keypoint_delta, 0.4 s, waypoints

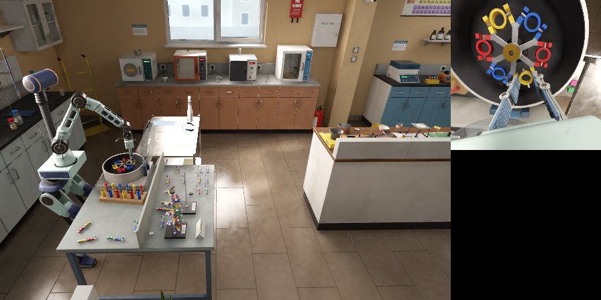R -720 1186 1864, 1 100 0, -40 0 92, 33. Base. Camera 1351, 1 51 86, 100 -1 0

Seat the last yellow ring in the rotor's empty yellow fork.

R500482500498500505503500494 B500500500
